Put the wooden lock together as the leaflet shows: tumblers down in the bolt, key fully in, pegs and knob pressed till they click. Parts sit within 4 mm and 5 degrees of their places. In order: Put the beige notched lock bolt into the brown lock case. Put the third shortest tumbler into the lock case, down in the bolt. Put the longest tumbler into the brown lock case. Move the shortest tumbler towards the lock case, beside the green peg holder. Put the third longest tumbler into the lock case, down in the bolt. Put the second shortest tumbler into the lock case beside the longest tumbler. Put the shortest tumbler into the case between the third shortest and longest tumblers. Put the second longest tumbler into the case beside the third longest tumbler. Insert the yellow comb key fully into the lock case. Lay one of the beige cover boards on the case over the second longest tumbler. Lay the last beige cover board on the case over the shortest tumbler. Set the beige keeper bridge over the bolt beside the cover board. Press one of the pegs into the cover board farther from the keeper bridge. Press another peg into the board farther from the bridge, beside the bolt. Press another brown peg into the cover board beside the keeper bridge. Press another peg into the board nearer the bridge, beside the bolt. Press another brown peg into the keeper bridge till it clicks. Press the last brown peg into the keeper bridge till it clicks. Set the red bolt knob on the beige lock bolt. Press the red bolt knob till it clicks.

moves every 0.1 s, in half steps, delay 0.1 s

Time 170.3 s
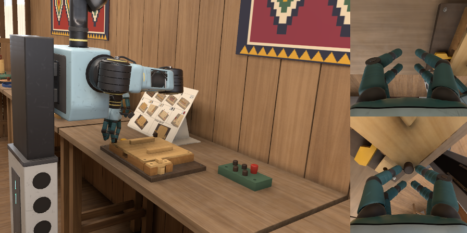C513 R437610618493600496486495401029t519477630i519522631m481515629r481486629e497540570 L439595670500600500560500420025t518520631i519479631m481479631r481521631e363533675

R500478498m500505501r500495501
R504460496t500501500r500497501
R522456498500504500500
R548464497500510500500
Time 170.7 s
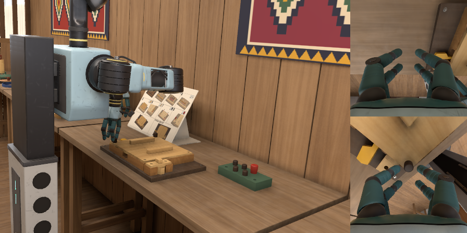C513 R437607618493600496486495401032t519476631i519524631m481523631r481477631e498539570 L439595670500600500560500420025t518520631i519479631m481479631r481521631e363533675

R588478498500520500500
R622488499502532500500
R648496501502542502500
R660500500502550500500
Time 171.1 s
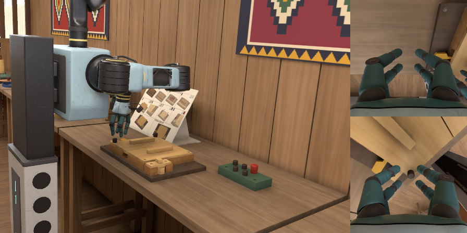C513 R449603618492600497476496403032t519476631i519524631m481524631r481476631e505536564 L438595670500600500560500420025t518520631i519479631m481479631r481521631e363533675

R666502500502556500500
R666504500502560498500
R666504500504562498500
R666504500504564498500
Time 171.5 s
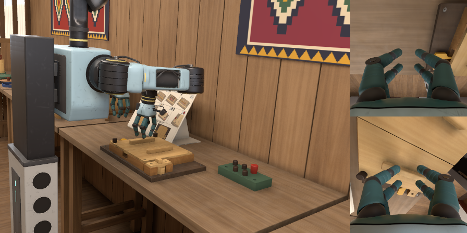C513 R475603619491600501449496414032t519476631i519524631m481524631r481476631e515536551 L439595670500600500560500420025t518520631i519479631m481479631r481521631e362533675

R667504498504566498500
R667504498502564498500
R666504500502562498500
R666504500502558498500
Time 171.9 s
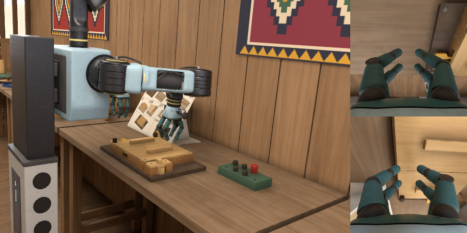C513 R503604619492600506421498439032t519476631i519524631m481524631r481476631e520536541 L439595670500600500560500420025t518520631i519479631m481479631r481521631e362533675

R662504502502552496500
R654504499502546496500
R630504499502534496500
R598502499502524496500
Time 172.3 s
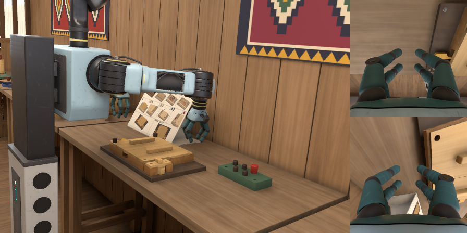C513 R530605620495600508406498465032t519476631i519524631m481524631r481476631e520537540 L439595670500600500560500420025t518520631i519479631m481479631r481521631e362533675

R558500500
R528500500
hold
hold
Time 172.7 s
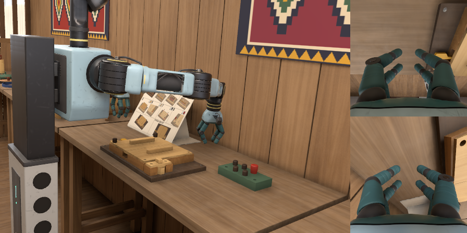C513 R543605620497600509403499475032t519476631i519524631m481524631r481476631e519538543 L439595670500600500560500420025t518520631i519479631m481479631r481521631e362533675

hold
R498498498
hold
B500499500
B500491500
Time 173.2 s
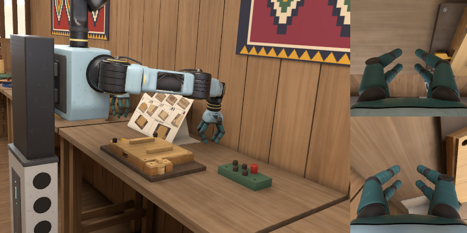C513 R543605620497600510403500475032t519476631i519524631m481524631r481476631e519538543 L439595670500600500560500420025t518520631i519479631m481479631r481521631e362533675

B500477500
B500462500
B500451500
B500446500
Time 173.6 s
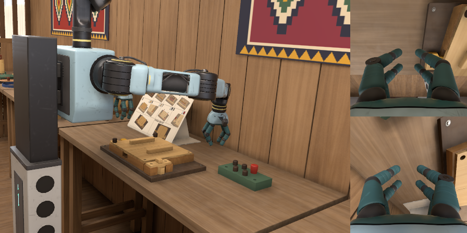C513 R550605611498600509403500475032t519476631i519524631m481524631r481476631e525538535 L445595661500600500560500420025t518520631i519479631m481479631r481521631e368533668

B499447499
B499454499
B500465500
B500481500
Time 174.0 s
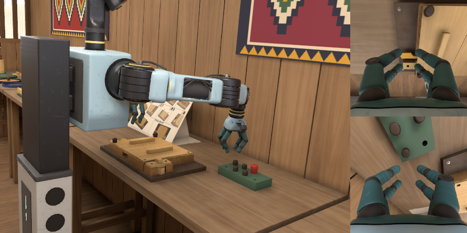C513 R564605592497599510403500475032t519476631i519524631m481524631r481476631e538538517 L459594642500600501559501420025t518520631i519479631m481479631r481521631e381533650

hold
hold
hold
hold
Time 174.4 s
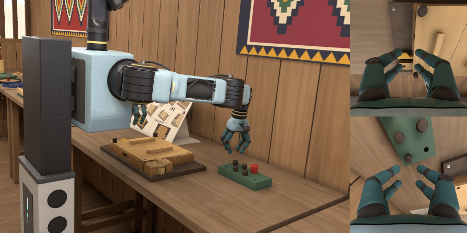C513 R564605591498600509403500475032t519476631i519524631m481524631r481476631e541538514 L460595641500600500560500420025t518520631i519479631m481479631r481521631e384533646

hold
hold
hold
hold
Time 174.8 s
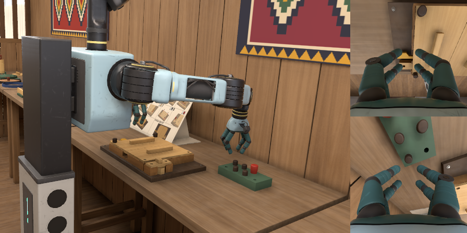C513 R565605590497599510403500475032t519476631i519524631m481524631r481476631e541538513 L461594640500600500559500420025t518520631i519479631m481479631r481521631e384533646

R500512494r500502499
R503526488t500504499i500494499m500494499r500507498
R503536486t500500501i500500501m500500501r500501500
R503538490t500504499i500493499m500493499r500507499
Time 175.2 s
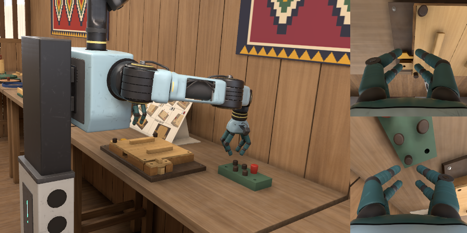C513 R565608590497600510403500475029t519478630i519522630m481522630r481479630e541539513 L460595640500600500559500420025t518520631i519479631m481479631r481521631e384533646

R500534494t500499501i500501501m500502501r500497501
R498528496i500501500
R498518496r500496501
hold
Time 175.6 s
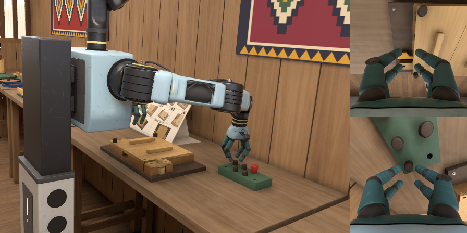C513 R565613589497600509403500475028t519477631i519522631m481522631r481479631e540542513 L460595640500600500559500420025t518520631i519479631m481479631r481521631e384533646

hold
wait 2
R498500498t500512500i500489500m500488500r500511500
R498502500t500509497i500489497m500488496r500512496
Rt500505499i500496500m500495499r500505499
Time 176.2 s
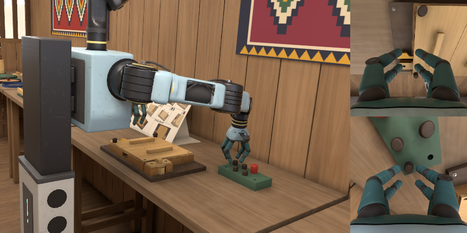C513 R565614589498600510403500475026t519479632i519521631m481521631r481479631e540542513 L460595640500600500559500420025t518520631i519479631m481479631r481521631e384533646

Rt500501500m500495500r500505500
Rt500513496i500482493m500484494r500515494
Rt500525488i500466480m500468481r500531481
R498498498502500500500t500531482i500457469m500462471r500537471
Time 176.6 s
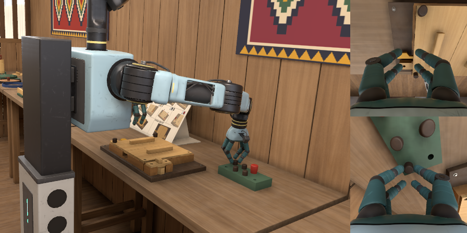C513 R565614589498600510403500475016t519485631i519517631m481510630r481489630e540543514 L460595640500600500559500420025t518520631i519479631m481479631r481521631e384533646

R498496498t500527484i500460472m500471477r500530477
R498482496i500460473m500472479r500529479
R498466498t500526486i500461474r500528480
R498446498
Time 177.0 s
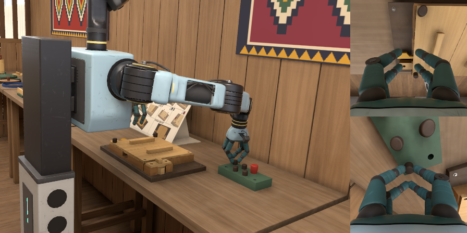C513 R565614589497599510403500475012t519487630i519516630m481505627r481495627e540542513 L460595640500600500559500420025t518520631i519479631m481479631r481521631e384533646

R490434499500498500500t500525486
R468428506500492500500m500473480
R439430516500484500500
R398444527498476500500
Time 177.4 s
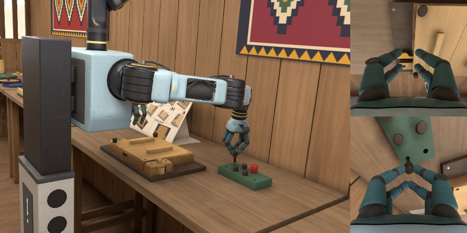C513 R564604590498599511403500474013t519487630i519516630m481505627r481495627e541538512 L460595640500600500559500420025t518520631i519479631m481479631r481521631e384533646

R367460537498468500500
R347478543498462500500
R338490546500460502500
R345498543500462502500
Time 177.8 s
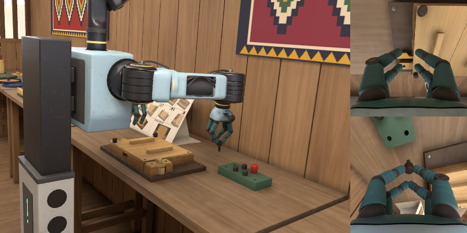C513 R545597595497600509409501459013t519487630i519516630m481505627r481495627e541534514 L460595640500600500559500420025t518520631i519479631m481479631r481521631e384533646

R359504538500468502500
R390508528500478502500
R422512518500486502500
R457514509
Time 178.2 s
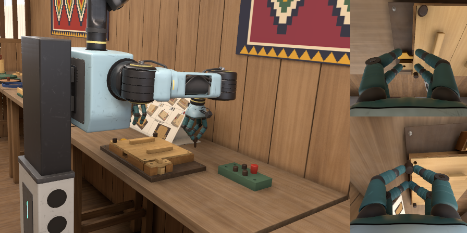C513 R522597603495600508418500443013t519487630i519516630m481505627r481495627e536534523 L460595640500600500559500420025t518520631i519479631m481479631r481521631e384533646

R480514503
hold
hold
hold
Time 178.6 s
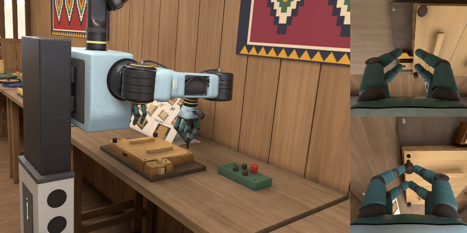C513 R516600604494600508420500440013t519487630i519516630m481505627r481495627e535536525 L460595640500600500559500420025t518520631i519479631m481479631r481521631e384533646

hold
R507504492502498504500
R511510487501498510500
R511514489
R507516492500500506500
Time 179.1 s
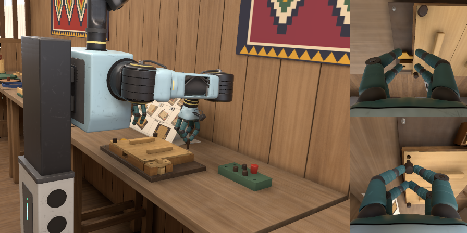C513 R517600604492599508420498440013t519487630i519516630m481505627r481495627e535536524 L460595640500600500559500420025t518520631i519479631m481479631r481521631e384533646

R502518496
R500518496
hold
hold
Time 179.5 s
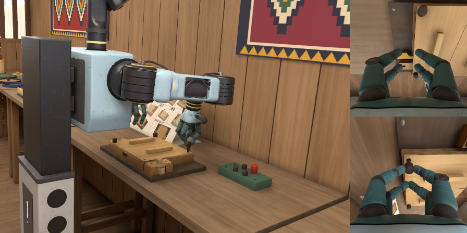C513 R518603603489599508420496440013t519487630i519516630m481505627r481495627e535538523 L460595640500600500559500420025t518520631i519479631m481479631r481521631e384533646

Rt500524487i500461473r500527480
R498500498
hold
hold
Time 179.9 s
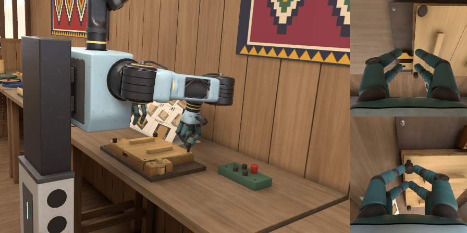C513 R518604603489599508420496440013t519487630i519516630m481505627r481495627e535539523 L460595640500600500559500420025t518520631i519479631m481479631r481521631e384533646

hold
R500510498
R500518496
R500524496
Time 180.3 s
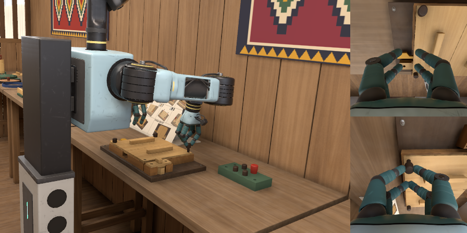C513 R517604603489599508420496440013t519487630i519516630m481505627r481495627e535539523 L460595640500600500559500420025t518520631i519479631m481479631r481521631e384533646

R500526498
R500524498
R500526498
R500530498t500525487i500460473m500472479r500528480
